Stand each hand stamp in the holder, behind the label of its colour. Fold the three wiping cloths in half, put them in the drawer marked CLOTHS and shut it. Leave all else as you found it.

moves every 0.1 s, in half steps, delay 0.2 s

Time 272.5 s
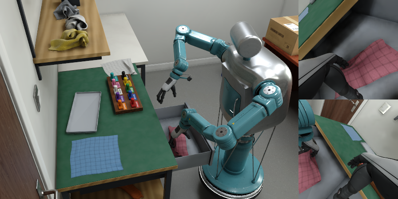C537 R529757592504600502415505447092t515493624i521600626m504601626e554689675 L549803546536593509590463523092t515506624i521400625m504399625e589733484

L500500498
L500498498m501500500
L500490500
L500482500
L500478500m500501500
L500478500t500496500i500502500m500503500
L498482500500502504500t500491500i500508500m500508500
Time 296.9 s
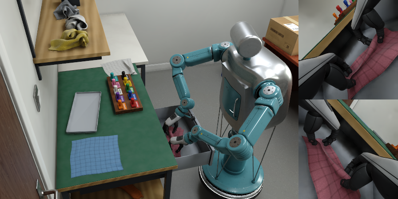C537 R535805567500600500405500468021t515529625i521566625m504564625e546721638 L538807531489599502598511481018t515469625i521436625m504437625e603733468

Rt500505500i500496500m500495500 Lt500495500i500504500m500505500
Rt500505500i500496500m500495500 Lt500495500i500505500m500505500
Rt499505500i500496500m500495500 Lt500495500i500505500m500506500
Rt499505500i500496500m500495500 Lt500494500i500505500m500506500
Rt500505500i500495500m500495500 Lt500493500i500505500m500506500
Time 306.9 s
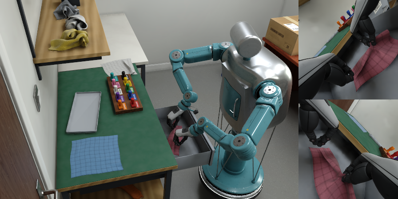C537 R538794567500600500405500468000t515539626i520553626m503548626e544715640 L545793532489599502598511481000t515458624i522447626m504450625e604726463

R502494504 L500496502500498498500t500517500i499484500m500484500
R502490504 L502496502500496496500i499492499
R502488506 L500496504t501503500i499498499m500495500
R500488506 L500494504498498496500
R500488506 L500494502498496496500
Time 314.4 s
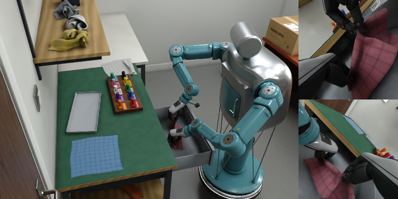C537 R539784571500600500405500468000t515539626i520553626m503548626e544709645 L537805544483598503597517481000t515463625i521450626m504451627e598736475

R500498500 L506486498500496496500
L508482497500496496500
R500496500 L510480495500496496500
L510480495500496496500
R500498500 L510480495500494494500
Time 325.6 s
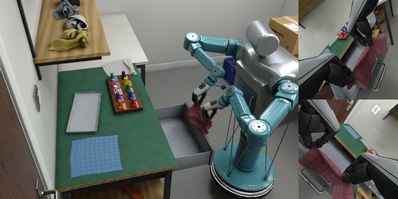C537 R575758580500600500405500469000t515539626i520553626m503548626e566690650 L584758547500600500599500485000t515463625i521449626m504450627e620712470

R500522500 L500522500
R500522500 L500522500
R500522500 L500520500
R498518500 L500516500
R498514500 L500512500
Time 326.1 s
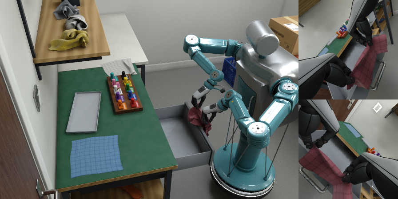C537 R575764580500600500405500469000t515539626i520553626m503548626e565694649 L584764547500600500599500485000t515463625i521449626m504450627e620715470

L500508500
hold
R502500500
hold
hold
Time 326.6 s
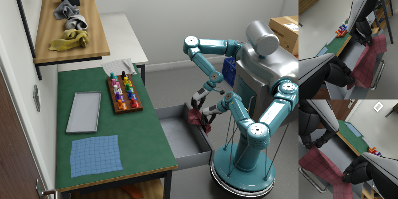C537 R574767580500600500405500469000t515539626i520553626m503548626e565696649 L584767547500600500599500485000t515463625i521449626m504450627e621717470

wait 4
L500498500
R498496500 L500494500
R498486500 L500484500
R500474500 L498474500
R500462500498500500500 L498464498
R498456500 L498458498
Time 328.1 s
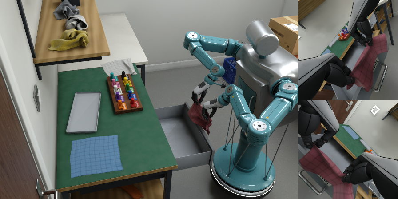C537 R574755580500600499405500469000t515539626i520553626m503548626e566689652 L584754547500600500599500485000t515463625i521449626m504450627e619710470

R484474497e506478506 L482474495500502500500
R475488494 L473486494
R469496492 L467494492
R467500492 L465502491
R469502492 L467504492
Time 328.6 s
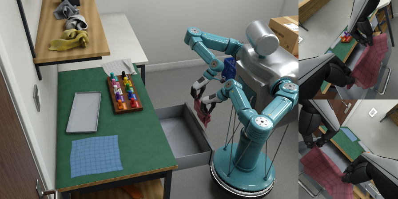C537 R571746579500600500405500469000t515539626i520553626m503548626e568683654 L580746546500600500599500484000t515463625i521449626m504450627e619704470

R477506494 L475512494
R484512497 L484520497
R492516499 L492530499
R498518498 L496534500
R502518498 L500536500
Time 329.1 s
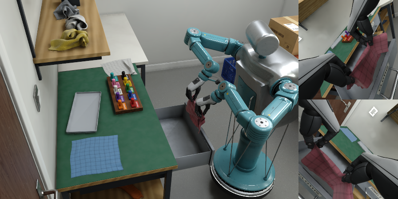C537 R564748577500600500405500469000t515539626i520553626m503548626e567684654 L572749544500600500599500484000t515463625i521449626m504450627e619706470

R502518500 L502534502
R506516502 L506528502
R508512501 L510520503e502506500
R514506503 L514512503
R518502505 L516504503
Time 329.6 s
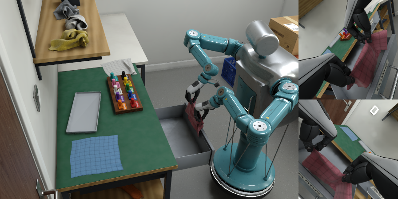C537 R564752577500600500405500469000t515539626i520553626m503548626e567687654 L572757544500600500599500484000t515463625i521449626m504450627e619711470

R518500505 L520500505
R520500505 L520500505
R520500505 L520500505
R520500505 L520500505
R518500505 L520500505
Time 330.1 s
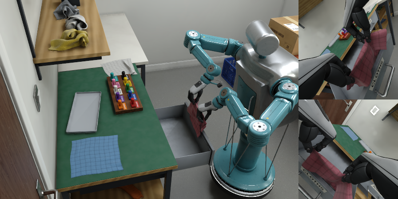C537 R569753578500600499405500469000t515539626i520553626m503548626e567688653 L577759546500600500599500484000t515463625i521449626m504450627e620712470

R516502505 L518502505
R514506503 L514506505
R510512501 L508508503
R504516502 L502510500
R500518502 L500514498
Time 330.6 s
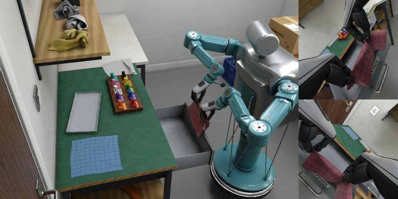C537 R573754579500600499405500469000t515539626i520553626m503548626e566688652 L582759547500600500599500484000t515463625i521449626m504450627e620713470

R500520500 L498516498
R500522500 L498514500
R498522500 L498514500
R498520500 L498514500
R500520500 L498514498
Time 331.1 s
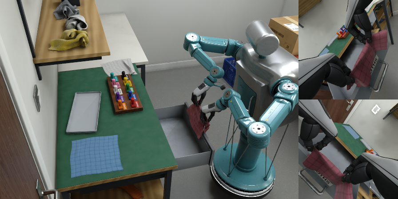C537 R574759579500600500405500469000t515539626i520553626m503548626e566692651 L582763547500600500599500484000t515463625i521449626m504450627e621715470

R500520500 L500514498
R498522500 L500516498
R498522500 L498514498e500502502
R500518500 L498512500e498500502
R500512500 L498510500
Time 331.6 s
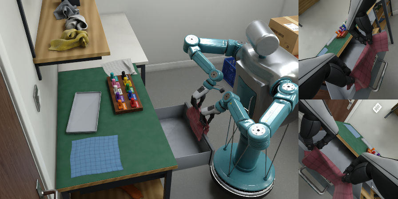C537 R574764579500600500405500469000t515539626i520553626m503548626e565695650 L582767546500600500599500484000t515463625i521449626m504450627e621718470

R500508500
hold
R500502500 L500500500
hold
hold
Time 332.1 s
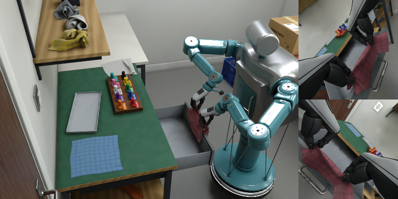C537 R573767579500600500405500469000t515539626i520553626m503548626e565697650 L581769546500600500599500484000t515463625i521449626m504450627e621718470

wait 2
L500502500
R500502500500500502500 L500504500500498502500
R500506502498500504500 L500506500500498504500
R502510502498500506500 L502508500500498506500
R502512502498498506500 L502510500501498508500
R504512500496498506500 L500510498501498508500
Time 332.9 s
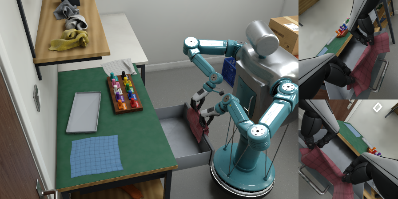C537 R573768580498600499405498469000t515539626i520553626m503548626e565698650 L581770546498600500599502485000t515463625i521449626m504450627e622719470

R502512500496500506500 L500510498500498506500
R502512502498500506500 L500510500500498506500
R502512502498498506500 L500510500501498508500
R502512502498498506500 L500510500501498508500
R502512500499500508500 L502512500500498506500
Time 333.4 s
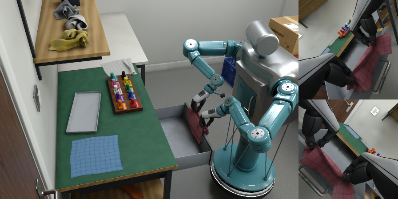C537 R574771580492600497406492468000t515539626i520553626m503548626e565701648 L581772546491600501599509487000t515463625i521449626m504450627e623722470

R502512500499500508500 L500510500500500506500
R502512502496498506500 L500510500503500508500
R500510502496498506500 L500510500503498508500
R502512502498500506500e499506490 L502510500500498506500
R502512500498500506500 L500510500500498506500
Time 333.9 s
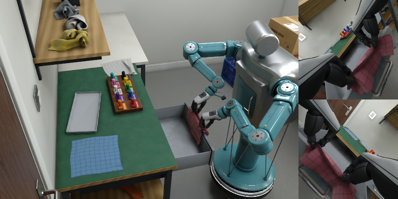C537 R574774580486599494407485467000t515539626i520553626m503548626e565705647 L581775546485599502598515488000t515463625i521449626m504450627e625725470

R502510500498498506500 L500510500500498506500
R502508502498498506500 L500508500500498506500
R500506502
hold
hold
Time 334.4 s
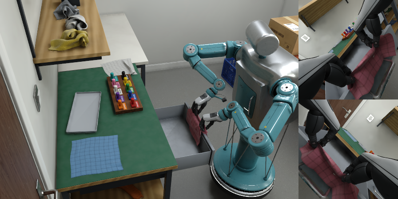C537 R574777580481598493408479467000t515539626i520553626m503548626e565707645 L581777546479598502597521490000t515463625i521449626m504451627e627728470

hold
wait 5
Rt501517494i500492497m501498498 Lt502485495i500508497m500505497
Rt500502498i501505500m501510500 Lt501499498i501495500m499492499
Rt500486499i501519501m500520500 Lt500513499i500481501m500483500
Rt499480499i500520500m501524501 Lt500518500i500479501m500481500
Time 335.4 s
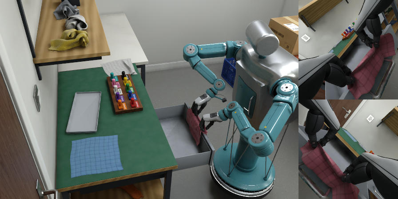C537 R574777580481598493408479467000t516539626i521553626m503548626e565707645 L581777546479598502597521490000t515463625i521449626m504450627e627729470

Rt499480499i500517499m501517499 Lt499518500i500481499m500484499
Rt500490499i500507499 Lt500509500m500489499
Rt500496500 Li500496499
Rm500501500 Lm500497500
hold
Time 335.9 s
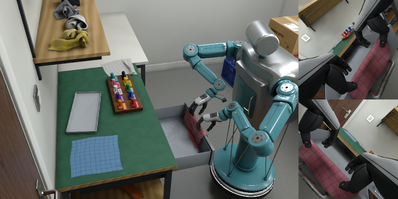C537 R574777580481598493408479467039t515520624i521574625m505573625e565707645 L581777546479598502597521490038t515480624i521427625m504428625e627729470

hold
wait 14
R500498500t500499500i500502500m500502500 L500498500t500502500i500499500m500498500
R500494500502500498500 L500494500500498498500
R498488498502500496500 L500488500500496496500
R496482498501500492500t500499500 L498482500499494492500
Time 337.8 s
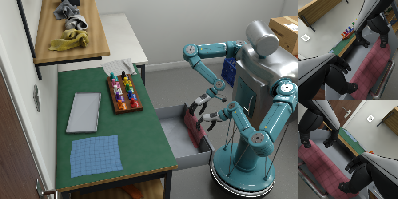C537 R574777580481598493408479467041t515519625i521575625m505575625e565707645 L581777546479598502597521490041t515481624i521425625m504425625e627729470

R496478500503500492500 L498478498501492490500e484482505
R496476500503500492500 L498476498499492490500e482480507
R498478498503500492500 L500478500499494492500e482484507
R498482498501500492500 L500482502500494494500e486490507
R498488498502500496500 L500490500500496496500
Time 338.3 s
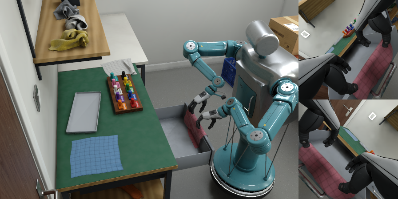C537 R574772580487599495407486466044t515518625i521576625m505576625e565702647 L581772546486599501599514495044t515483624i521424625m504423625e623725471

L498494500500498498500
hold
hold
hold
hold
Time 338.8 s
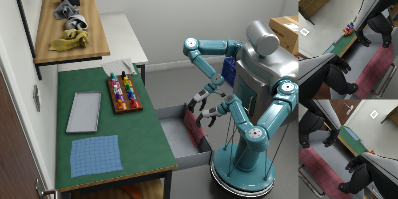C537 R574770580490599497407489466044t515518625i521576625m505576625e565699648 L581770546490599500599510498044t515483624i521424625m504423625e622724472

R500500502
hold
R496502506 L500504498500496500500
R493506513 L498506496500492502500
R488510523498502502500 L498510496500488502500
R486514529 L498514496500486502500
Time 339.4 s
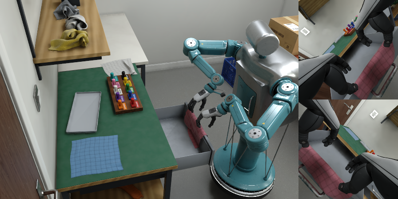C537 R573770581490599496407489466044t515518625i521576625m505576625e565699649 L581770546489599500599511500044t515483624i521424625m504423625e622724473

R484518529498502502500 L498518494500484504500
R486520527500502502500 L498520494500484504500
R487524521500502502500 L498524496498488502500
R491526513 L498526496498492502500
R494530506500500502500 L498528498
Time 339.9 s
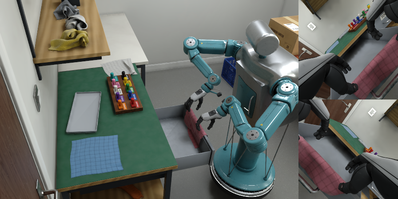C537 R569775588488599496406487468044t515518625i521576625m505576625e566701657 L580775544487599499598514513044t515483624i521424625m504423625e621728475

R498528502 L498528498e502508502
R498522500 L498524500
R498516500 L498518500
R500510500
L500504500
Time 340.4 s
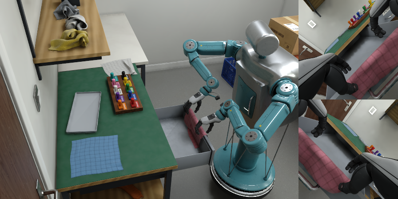C537 R568781589487599496406486468044t515518625i521576625m505576625e567706658 L579781544486599498598514516044t515483624i521424625m504423625e622732476

hold
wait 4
R498500500
hold
R498500500 L498500500
R496500498 L496500498
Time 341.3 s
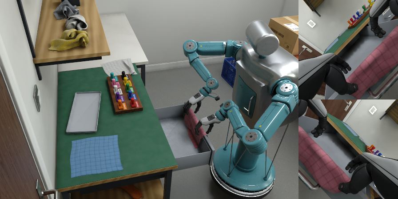C537 R568782589487599496406486468044t515518625i521576625m505576625e567706658 L579782544486599498598514515044t515483624i521424625m504423625e622732476

R494500498 L494500498
R496500498
R496500498 L496500498
R496500498 L496500498
R494500498 L494500498
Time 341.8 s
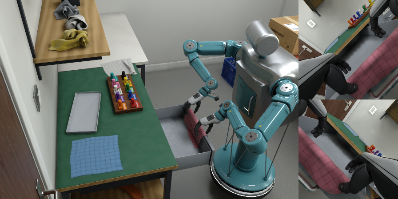C537 R567782589487599496406486468044t515518625i521576625m505576625e567706658 L578782544486599498598514516044t515483624i521424625m504423625e622732476

R494500498
R496500498 L496498500
R496500498498500500500 L496500498
R496500498 L496500498
R496500500 L496500498t500499500
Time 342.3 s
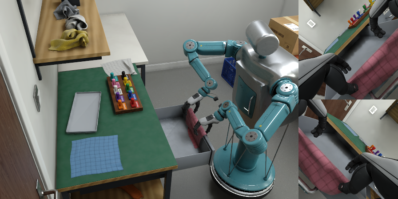C537 R566782588487599496406486468045t515517625i521576625m505576625e567706658 L577782543486599498598514515045t515484624i521424625m504423625e622732476

Rt501502500 Lt500498500
Lt500497500
Lt500496500
Rt500503499
Rt500504499 Lt500495500
hold
Rt500504500 Lt500495499
Rt500505500 Lt500494499
hold
L498500500
Lt500494499
Rt500505499
Rt500506499 Lt500493499
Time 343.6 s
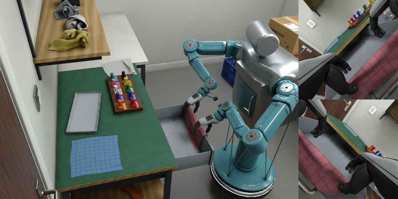C537 R565782588487599495406486468045t515516624i521576625m505576625e567706658 L577782543486599498598514515045t515484624i521424625m504423625e622732476

hold
R498502500 L496502500
R498504498t500506500 L496506500
R498504498 L498508500t500493500
R498504498 L498512498
R496506500 L496512498t500493500
R496506500 L496512498
R496506500 L496512498
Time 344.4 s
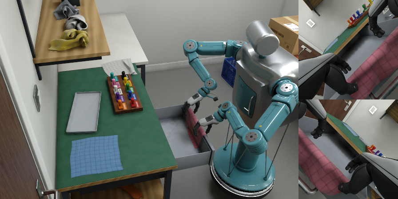C537 R566783588487599495406486468045t515517625i521576625m505576625e567706658 L577784544486599498598514515044t515483625i521424625m504423625e622733476

R498506498 L496514498500500500500
R498506498t500506499 L496512498
R496506500 L496512500
R496506500 L496512500t500492499
R498506500 L496514498
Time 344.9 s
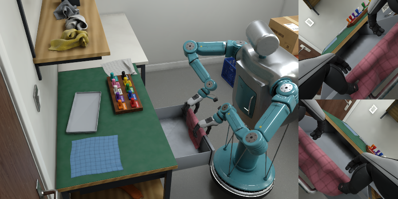C537 R566784588487599495406486468044t515517624i521576625m505576625e567707658 L577787543486599498598514515045t515483625i521424625m504423625e623734477

R498506498 L496512498
R496506498502500502500 L496512498
R496506500e497494488 L496512498500500500500
R496506500e497490488 L496512498
Rt500506500e497492492 L496510498
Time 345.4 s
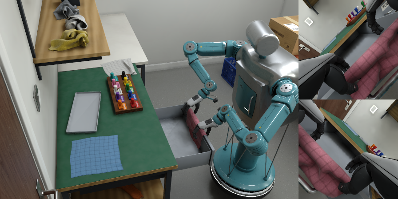C537 R566785588487599496406486468044t515517624i521576625m505576625e567708657 L577790544487599498598514515044t515483625i521424625m504423625e624735477

R496504500 L496508500
Lt501492498
hold
Rt500507499 L496502498
hold
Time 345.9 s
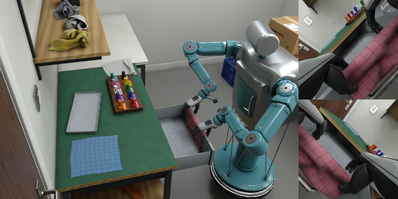C537 R566786588487599496406486468045t515517625i521576625m505576625e567707656 L577792544487599498598513515044t515483624i521424625m504423625e624736477

hold
R498500500500500500500 L498500500500500500500
Lt500493500
L498500500
hold
Rt500504499i500502500m500502500 Lt500496500i500497500m500498500
Rt500500499i500505500m500505500 L496500498t500501500i500494500m500495500
R496500498t500499500 L494500498
Rt500498500 Lt500501500
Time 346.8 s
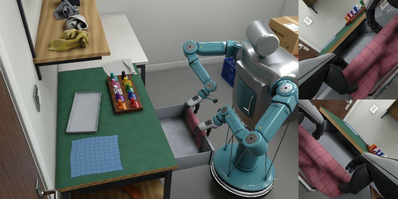C537 R566786588487599496406486468045t515518624i521577625m505577625e567707656 L577792544487599498598513515045t515482624i521423625m504422625e624736477

Rt500499500 Lt500501500
Rt500499500
R500502500t500499500
Rt500498500 Lt499500500
R502500502e499494492 L502500500
R504500502e497492492 L504500502t500501500
R506500502e499496492 L506500502500500502500
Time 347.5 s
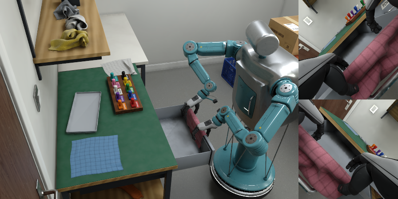C537 R565786588487599496406486468053t515514624i521581625m505581625e566707656 L576792543487599498598513515053t515486625i521419625m504419625e624736477

R506500502 L506500502
R506498502 L506498500t500501500
R506498502500500498500 L506496500502498498500
R506498502500500496500 L504492502
R504496500502502496500 L504488502500500496500
